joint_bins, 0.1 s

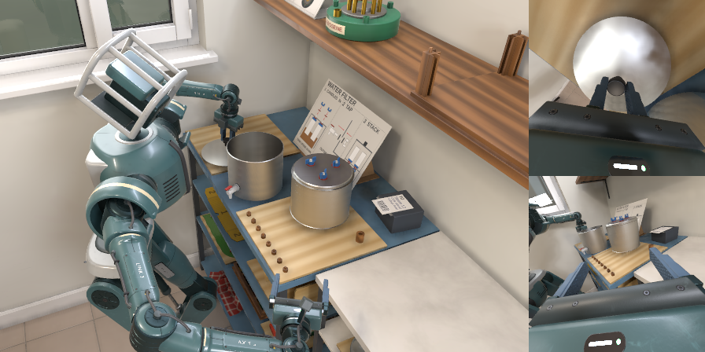R joints 68 66 -86 73 0 78 -108, 490 -279 175, 9 100 0, 100 -9 0, 109. L joints 93 118 -99 120 -98 91 61, 202 535 76, -10 7 -99, 85 -52 -13, 30. Torso joints 385. Base. Camera 447 -1115 1108, -5 81 -59, 100 6 0

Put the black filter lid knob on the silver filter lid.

128 128 128 128 128 128 128 252 128 127 127 128 127 127 129 45 128 128 128 128
